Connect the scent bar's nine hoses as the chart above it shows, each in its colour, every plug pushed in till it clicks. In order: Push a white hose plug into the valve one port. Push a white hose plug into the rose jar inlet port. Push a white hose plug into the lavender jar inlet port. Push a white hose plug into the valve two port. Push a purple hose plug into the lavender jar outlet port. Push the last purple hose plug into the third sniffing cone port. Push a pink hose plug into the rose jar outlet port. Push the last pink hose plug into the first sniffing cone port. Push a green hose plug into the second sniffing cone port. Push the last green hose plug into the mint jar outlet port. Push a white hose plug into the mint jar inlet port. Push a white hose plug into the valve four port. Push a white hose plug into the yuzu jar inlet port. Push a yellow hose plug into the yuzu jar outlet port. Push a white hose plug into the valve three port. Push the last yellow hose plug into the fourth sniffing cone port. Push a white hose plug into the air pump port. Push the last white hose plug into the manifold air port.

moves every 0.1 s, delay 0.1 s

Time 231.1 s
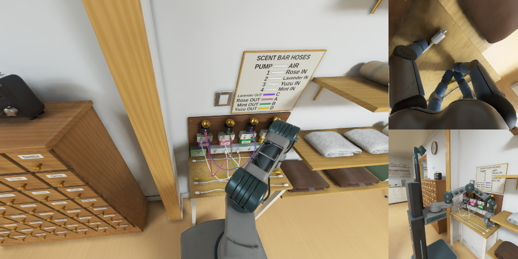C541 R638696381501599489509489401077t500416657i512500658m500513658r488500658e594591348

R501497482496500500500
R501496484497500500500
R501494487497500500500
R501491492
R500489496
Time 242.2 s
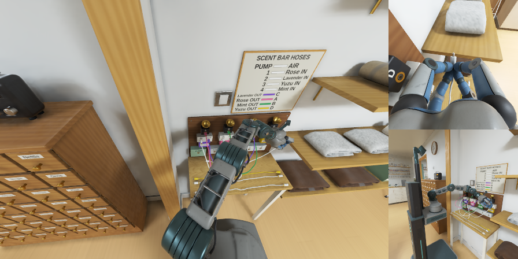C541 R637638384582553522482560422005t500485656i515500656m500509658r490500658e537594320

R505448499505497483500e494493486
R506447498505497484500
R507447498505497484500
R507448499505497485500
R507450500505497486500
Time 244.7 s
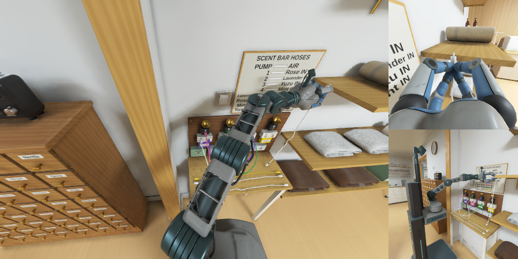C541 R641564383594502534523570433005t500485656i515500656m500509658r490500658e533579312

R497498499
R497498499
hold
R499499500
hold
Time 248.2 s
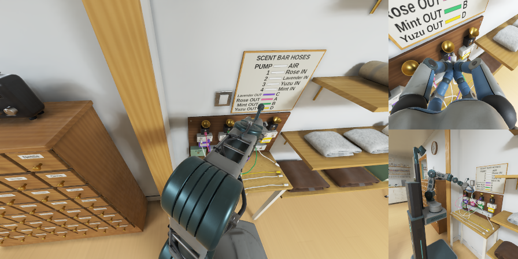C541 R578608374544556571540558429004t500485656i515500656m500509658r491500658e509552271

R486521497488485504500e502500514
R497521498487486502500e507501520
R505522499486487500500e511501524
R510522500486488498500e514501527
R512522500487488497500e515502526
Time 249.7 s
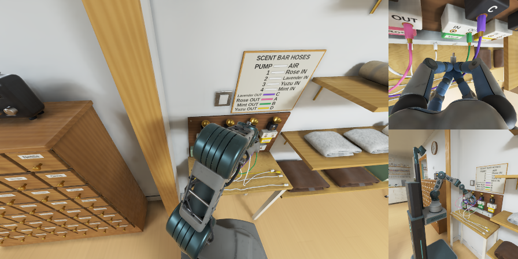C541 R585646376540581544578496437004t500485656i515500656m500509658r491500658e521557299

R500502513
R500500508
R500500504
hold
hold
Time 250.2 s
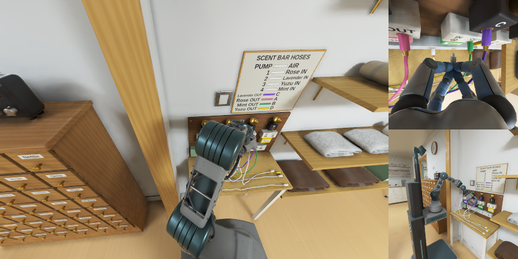C541 R585648382543579543578492438004t500485656i515500656m500509658r491500658e522559304

hold
hold
R500499502499500499500
R500498504496501499500
R500497508493501499500
R501496512490501499500
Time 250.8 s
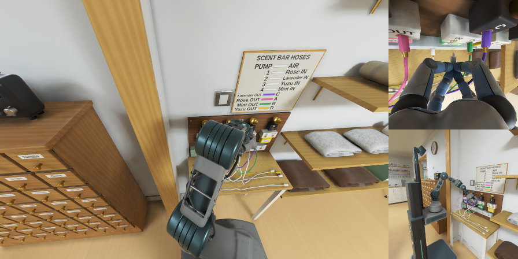C541 R585648383544580541577489437004t500485656i515500656m500509658r491500658e521559305

R500496513490501499500
R500496512492502499500
R500497509
R499499507499500500500
R499500505
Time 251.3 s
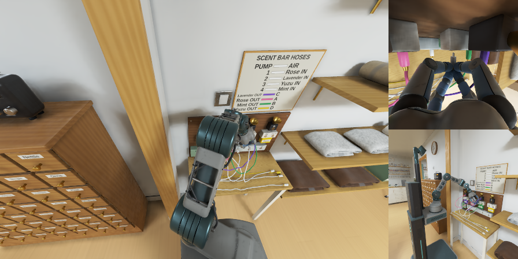C542 R585646388546584528575479438004t500485656i515500656m500509658r491500658e522562314

R499500505501500500500
R500500504502500500500
R500500503502500500500
R500499502502500500500
hold
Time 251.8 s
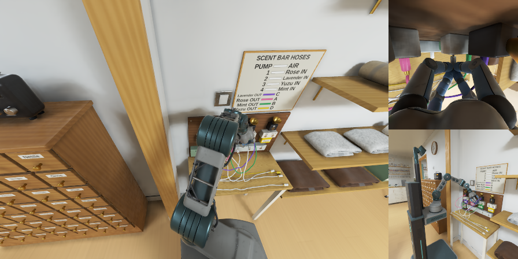C541 R585646390546584529576481437004t500486656i515500656m500509658r492500658e522562315

hold
hold
R500499504
R499498507
R498498510
R497499513
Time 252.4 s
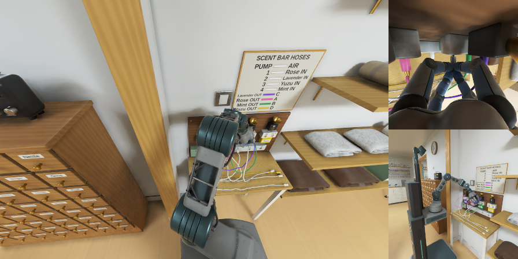C541 R585646390546584529575481437004t500486656i515500656m500509658r492500658e522562315

R497499514
R497499515
R497499515
hold
hold
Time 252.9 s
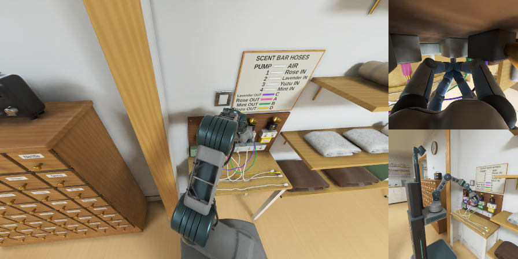C541 R585646392546584530575482436004t500486656i515500657m500509658r491500658e522563317

R498498510
R499498508
R499497505
R500497503
hold
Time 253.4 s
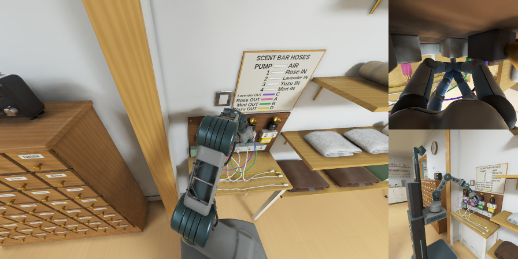C541 R585646392546584530575482436004t500486656i515500657m500509658r491500658e522562316

R499497504
R498497507
R497497510
R497497513
R497497515
R497497515
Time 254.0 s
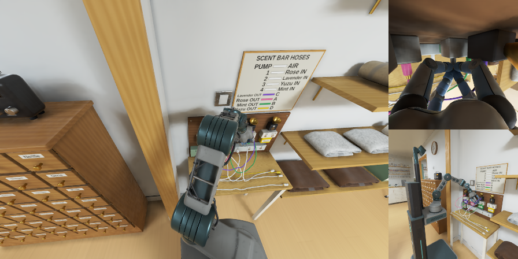C541 R585646392546584530575482436004t500486656i515500657m500509658r491500658e522563317

hold
hold
R498498510
R500499506
R501499501
R502499498
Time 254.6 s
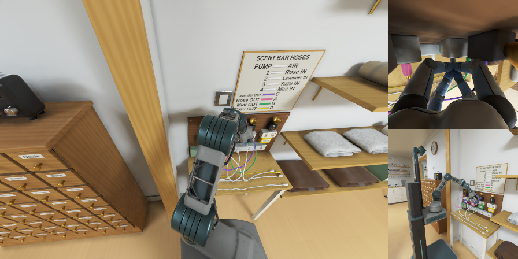C541 R585646392546584530575482436004t500486656i515500657m500509658r491500658e522562316

R501499497
hold
hold
R502500498
hold
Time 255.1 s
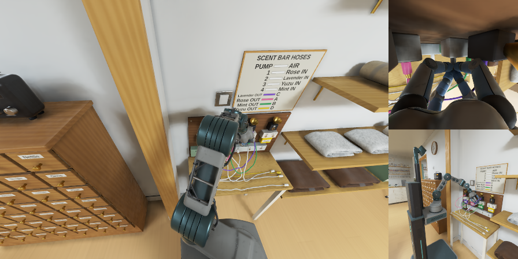C542 R585646391546583531576481437004t500486656i515500657m500509658r491500658e522562315

Rt500525484i462500470m500460466r540500465
Rt500512492i478500485m500479483r521500483
R501500498t500497499i499500497m500504496r496500496
Rt500492502i508500501m500514500r487500500
Rt500491503i510500502m500515501r485500501
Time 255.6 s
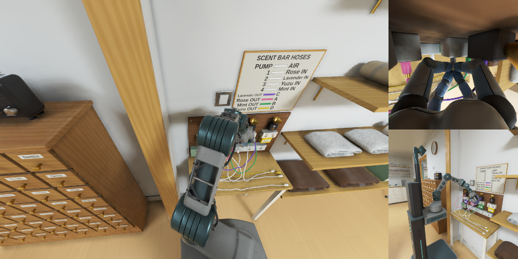C542 R585646391546583531576481437008t500484655i515500655m500511656r489500656e522562315

Ri509500502m500514502r486500502
Rt500498501i504500501m500510501r495500501
Rt500499500r501500500
R500499500r502500500
R500498498t500500499m500501500
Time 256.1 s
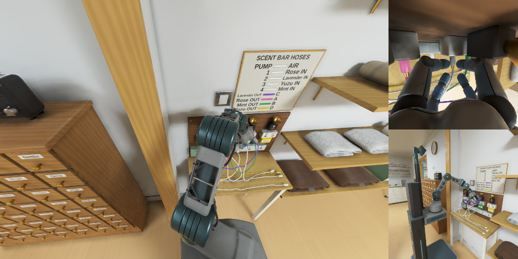C541 R585646391546583531576481437032t500477658i523500657m500528657r476500658e522562315

R500497494m500499500
R500495488500500501500m500498501
R498491482500500502500m500497500
R496488475499500504500i499500500m500497500
R494482471500500507500m500497500
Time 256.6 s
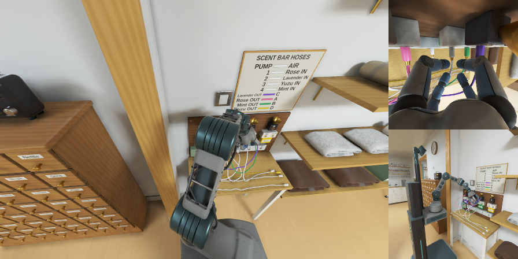C541 R585643385544584531576483437030t500477657i523500658m500526658r477500658e521560310

R493475470502501510500
R490467472503502513500
R489461476505503515500
R493460480505505515500
R500464484505507515500
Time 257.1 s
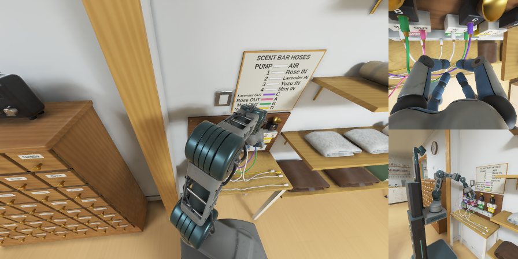C541 R579627371528589535575502434028t500477657i522500658m500523658r477500658e517553295

R511472488504510513500
R523482492503513511500e517502508
R531490495503516510500
R536495497502517509500
R539499499502518507500
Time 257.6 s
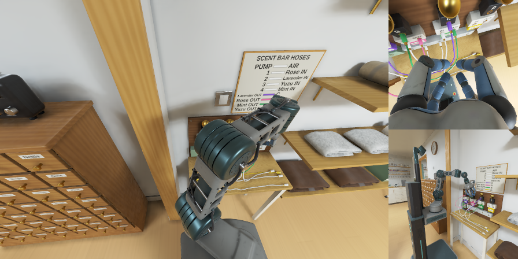C541 R589616366518591536556521420027t500477657i522500658m500523658r477500658e522553296

R538504500502518506500
R536510500503518504500
R534518501502519502500
R533525502502519500500
R532528503501519499500
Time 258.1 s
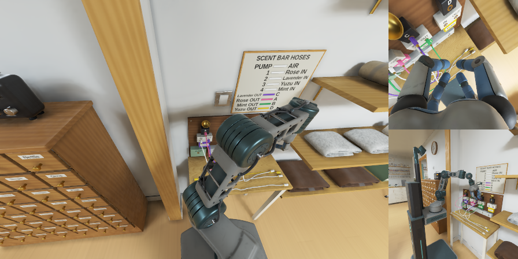C541 R608621366521592533524528407027t500477657i522500658m500523658r477500658e534555304

R532530503501520498500
R532531504501520498500
R529533504501518498500e518514516
R525534504500516499500e518517516
R518537503499514499500
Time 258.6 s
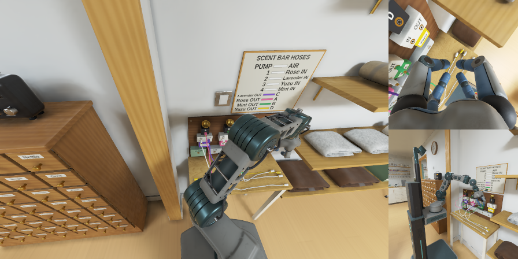C541 R625638368532591525492529405027t500477657i522500658m500523658r477500658e544560312

R511541503499512500500
R506544503499510501500
R503544502499509501500
R501544502499508501500
R500545502499508502500
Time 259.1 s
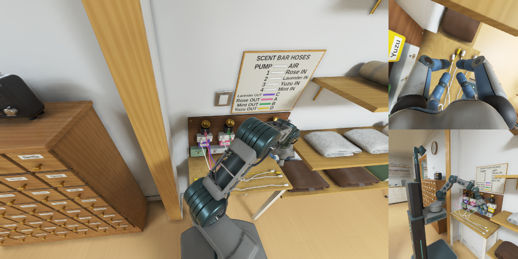C541 R630660369535592516472527408027t500477657i522500658m500523658r477500658e552569320

R501546503499508502500
R502546503499508502500
R501542502499507502500e514524514
R501537502499506502500e512525512
R501529501500505501500
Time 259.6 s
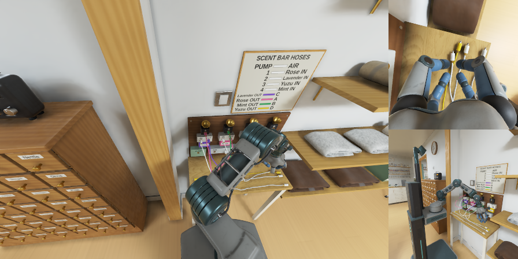C542 R630684370532594510459523412027t500477657i522500658m500523658r477500658e560580329

R501519501500504501500
R501509501
R500503500
hold
hold
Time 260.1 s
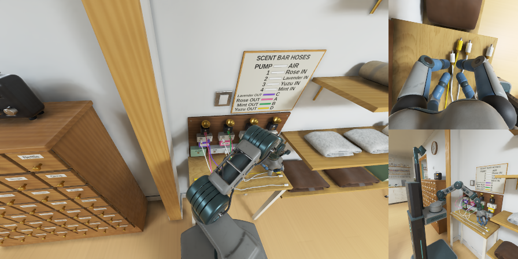C541 R631691370531595508454522414027t500477657i522500658m500523658r477500658e563586332

R500500500
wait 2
R502500501500500499500
R505500502
R510501503501500498500
R514502504501499497500
R516502505501499496500
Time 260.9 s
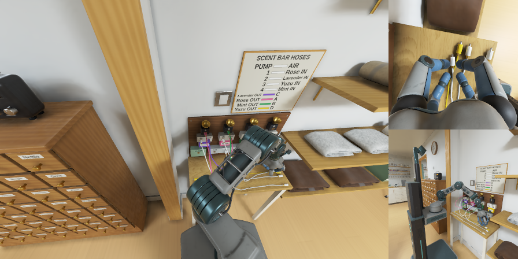C541 R634691371533594509455524414027t500477657i522500658m500523658r477500658e564587332

R516503505502499497500
R512506503501500498500
R508507502501500498500
R503508502
R501508500
